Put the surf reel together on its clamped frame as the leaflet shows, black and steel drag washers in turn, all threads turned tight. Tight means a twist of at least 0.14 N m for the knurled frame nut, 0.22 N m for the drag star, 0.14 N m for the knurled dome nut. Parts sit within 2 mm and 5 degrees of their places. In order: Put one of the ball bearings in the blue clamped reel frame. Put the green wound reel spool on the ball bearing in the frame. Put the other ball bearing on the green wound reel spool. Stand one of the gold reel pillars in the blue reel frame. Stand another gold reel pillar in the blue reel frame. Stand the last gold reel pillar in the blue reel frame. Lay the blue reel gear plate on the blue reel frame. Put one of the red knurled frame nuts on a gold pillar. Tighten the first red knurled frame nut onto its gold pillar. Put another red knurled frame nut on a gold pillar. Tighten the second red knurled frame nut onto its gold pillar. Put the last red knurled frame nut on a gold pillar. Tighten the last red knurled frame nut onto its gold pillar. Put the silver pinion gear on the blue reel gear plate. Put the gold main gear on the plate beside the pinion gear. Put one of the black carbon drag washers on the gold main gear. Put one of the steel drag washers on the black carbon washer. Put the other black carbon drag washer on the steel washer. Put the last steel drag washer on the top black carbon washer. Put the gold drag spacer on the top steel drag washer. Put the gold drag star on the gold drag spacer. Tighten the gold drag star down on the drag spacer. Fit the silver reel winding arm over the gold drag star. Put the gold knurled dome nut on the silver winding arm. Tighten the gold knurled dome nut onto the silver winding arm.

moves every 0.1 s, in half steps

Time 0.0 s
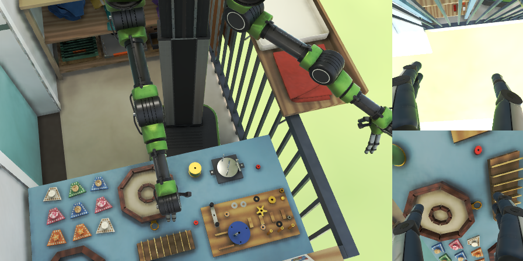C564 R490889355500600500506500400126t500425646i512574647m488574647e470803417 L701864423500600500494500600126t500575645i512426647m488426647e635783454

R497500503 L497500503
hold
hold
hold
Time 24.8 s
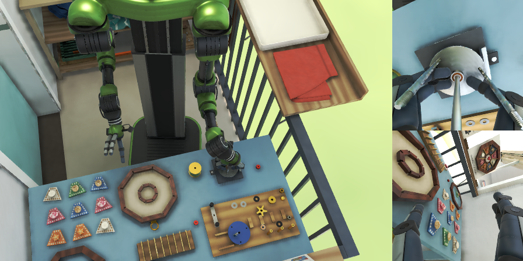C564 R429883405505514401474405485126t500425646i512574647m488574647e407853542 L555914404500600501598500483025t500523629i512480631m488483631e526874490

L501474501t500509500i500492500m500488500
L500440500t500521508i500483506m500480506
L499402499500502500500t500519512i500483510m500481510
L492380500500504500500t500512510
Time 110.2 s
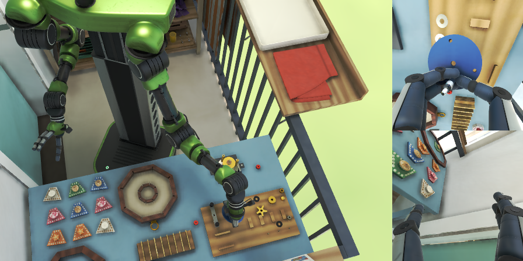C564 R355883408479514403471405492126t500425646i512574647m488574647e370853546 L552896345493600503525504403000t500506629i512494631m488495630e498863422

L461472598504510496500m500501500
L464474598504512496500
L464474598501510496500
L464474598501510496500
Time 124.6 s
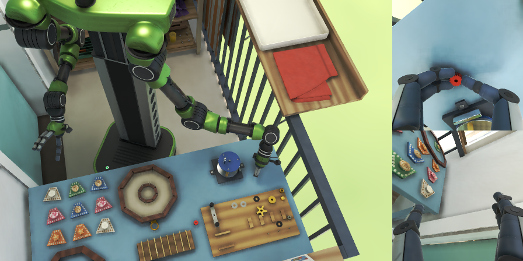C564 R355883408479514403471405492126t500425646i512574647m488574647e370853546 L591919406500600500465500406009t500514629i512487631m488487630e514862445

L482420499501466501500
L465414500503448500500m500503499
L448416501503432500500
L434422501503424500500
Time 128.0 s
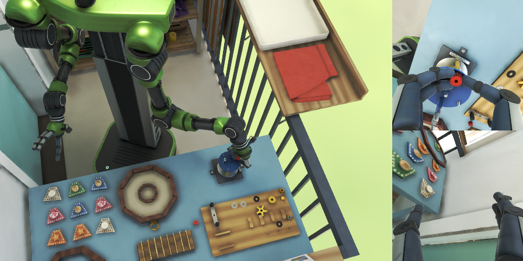C564 R355883408479514403471405492126t500425646i512574647m488574647e370853546 L565896407499600503562503421012t500515629i512486631m488486631e482873451

Lt500504500i500495500m500496500
Lt500504500m500494500
hold
Lm500497500
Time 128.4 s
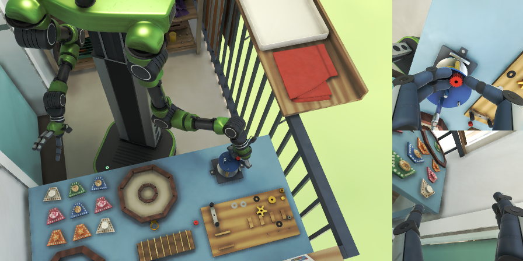C564 R355883408479514403471405492126t500425646i512574647m488574647e370853546 L565896407499600503562503421021t500519629i512482631m488481631e482873451

Lt500501500i500499500
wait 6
L503498517497500497500
L505496530494500497500
L495496520
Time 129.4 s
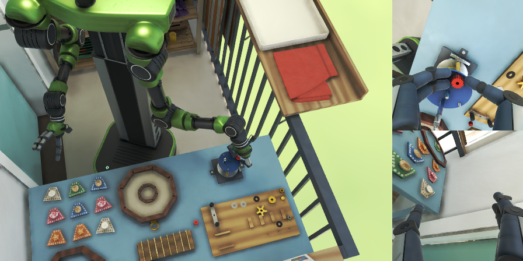C564 R355883408479514403471405492126t500425646i512574647m488574647e370853546 L565896409500600501562501421022t500520629i512481631m488481631e481873452

L480498498
L467500486
L457502488
L453502503t500497499
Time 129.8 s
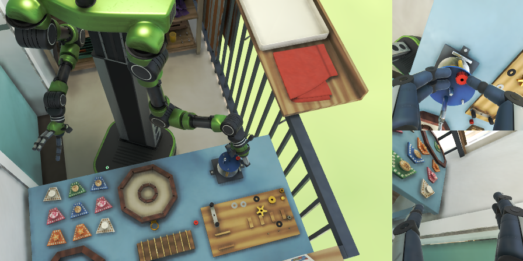C564 R355883408479514403471405492126t500425646i512574647m488574647e370853546 L562895408500600500562500422025t500523630i512481631m488481631e478874453

L457502523t500496499
L472502545t500495498
L494502560t500494498
L527502550
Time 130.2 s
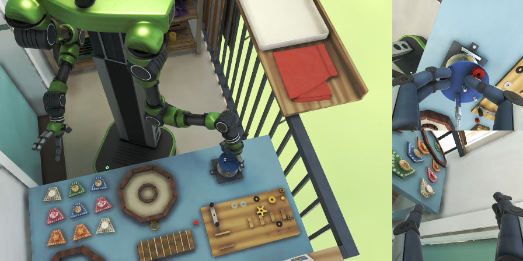C564 R354883408479514403471405492126t500425646i512574647m488574647e370853546 L557895413500600500562500421022t500519629i512481631m488481631e472874455

L555504529
L553502489t500501500
L537502460t500502501
L509502449
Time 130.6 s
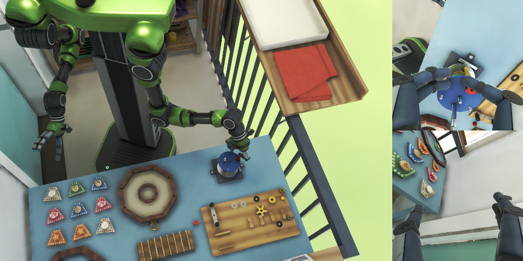C564 R355883408479514403471405492126t500425646i512574647m488574647e370853546 L564895414500600500562500421020t500518629i512481631m488481631e478874453

L488502454t500502501
L469502466t500503501
L454502479
L450502501
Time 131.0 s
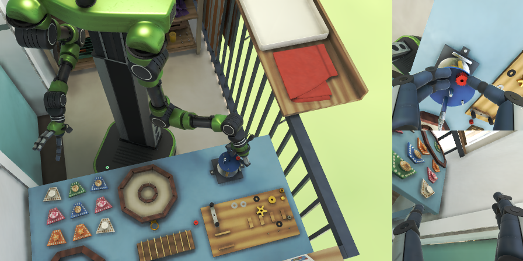C564 R355883408479514403471405492126t500425646i512574647m488574647e370853546 L563895408500600500562500422026t500524631i512481631m488481631e478874453

L456502522t500497499
L474502546t500496498
L494502560t500495498
L527502550t500495498
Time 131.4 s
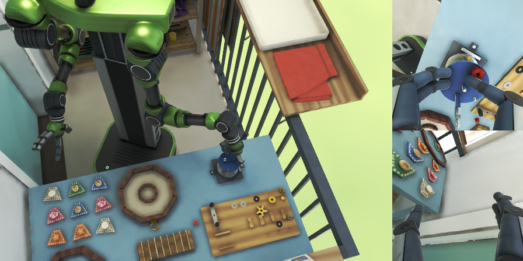C564 R354883408479514403471405492126t500425646i512574647m488574647e370853546 L557895412500600500561500421023t500521629i512481631m488481631e472874455

L555504529
L553504492t500499500
L535504462t500501501
L508502450t500502501
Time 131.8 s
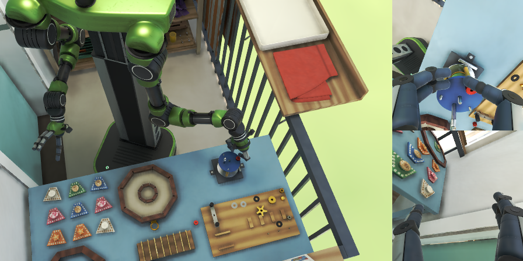C564 R355883408479514403471405492126t500425646i512574647m488574647e370853546 L565896414500600500562500421020t500518629i512481631m488481631e478874453

L488500454
L469502466t500503501
L455502481
L452502502
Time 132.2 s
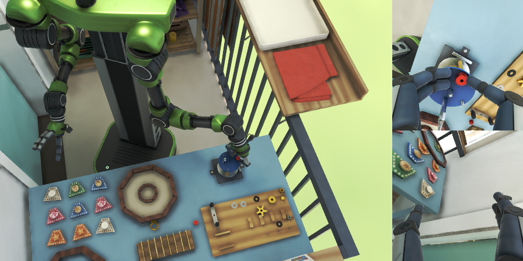C564 R355883408479514403471405492126t500425646i512574647m488574647e370852546 L563895408500600500562500422025t500523630i512481631m488481631e478874453

L454502523t500497499
L472502545t500496499
L491502560t500495498
L526502551t500495498
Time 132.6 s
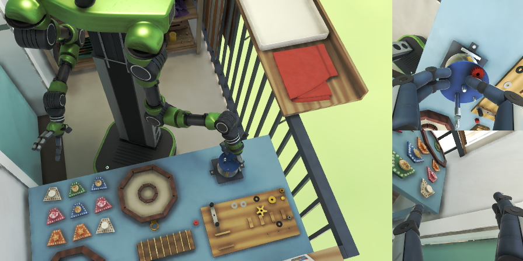C564 R354883408479514403471405492126t500425646i512574647m488574647e370853546 L557895412500600500561500421023t500521630i512481631m488481631e472874455

L554504530
L555504491t500499500
L535504462t500501501
L508502450t500502501
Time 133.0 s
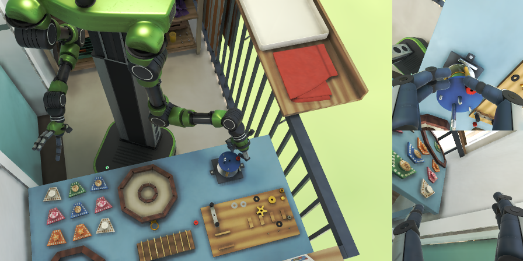C564 R355883408479514403471405492126t500425646i512574647m488574647e370853546 L565896414500600500562500421020t500518629i512481631m488481631e478874453

L490500455
L482500467
L484502479t500501500
Lt500499500
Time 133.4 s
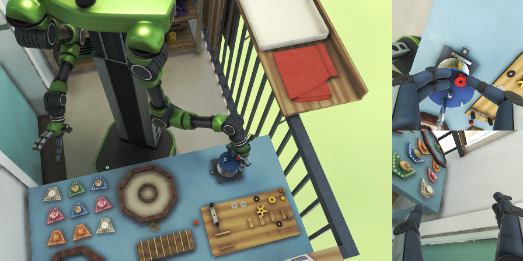C564 R355883408479514403471405492126t500425646i512574647m488574647e370853546 L564895408500600500562500422024t500522630i512481631m488481631e479873452

hold
Lt500498499
hold
L494502500t500497499
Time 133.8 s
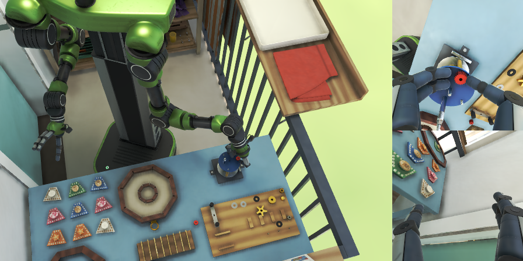C564 R355883408479514403471405492126t500425646i512574647m488574647e370853546 L563896408500600500562500421024t500522630i512481631m488481631e479873452

L483502501t500497499
L469502501
L461502513t500496499
L461502527t500496498
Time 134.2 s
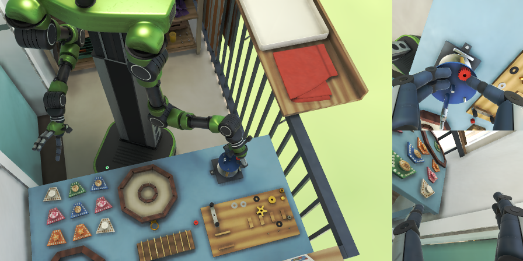C564 R355883408479514403471405492126t500425646i512574647m488574647e370853546 L560896408500600500562500421024t500522630i512481631m488481631e476874453

L475502548
L494502560t500495498
L529502551
L555502529t500499500
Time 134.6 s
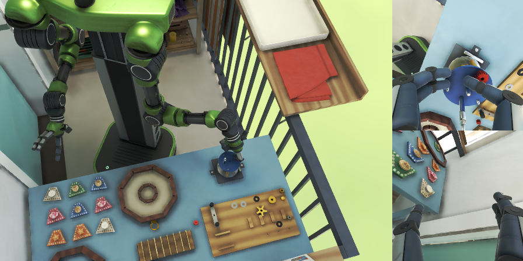C564 R354883408479514403471405492126t500425646i512574647m488574647e370853546 L558896415500600500562500421019t500517628i512481631m488481631e472874455

L555502491t500502501
L537502460t500503501
L508502450
L488500454
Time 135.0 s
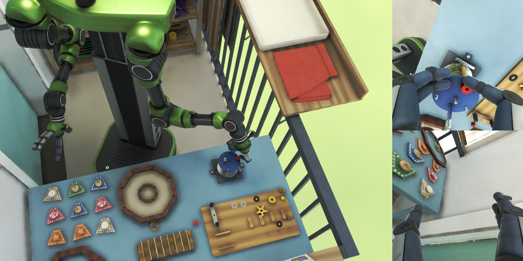C564 R355883408479514403471405492126t500425646i512574647m488574647e370853546 L565896412500600500562500422021t500518629i512481631m488481631e479873453

L469502466t500502501
L455502481
L452502502
L457502523t500497499
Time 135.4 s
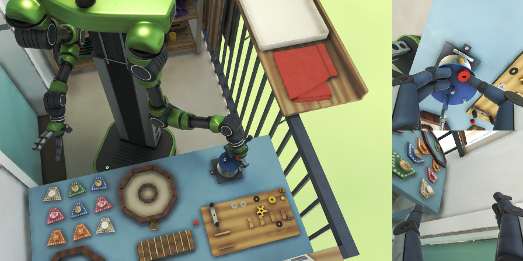C564 R355883408479515403471405492126t500425646i512574647m488574647e370853546 L560896408500600500562500421026t500523631i512481631m488481631e477874453

L472502545t500496498
L492502558t500495498
L526502551
L554504530t500497499
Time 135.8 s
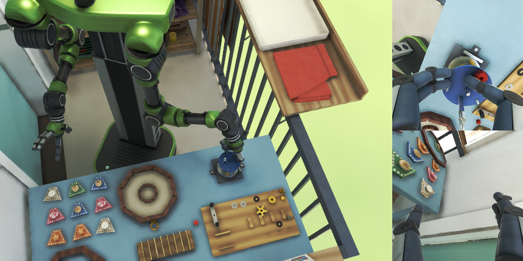C564 R354883408479514403471405492126t500425646i512574647m488574647e370852546 L559895416500600500562500421020t500518628i512481631m488481631e474874455

L553504492t500499500
L537504463t500501501
L509502452t500502501
L488500454
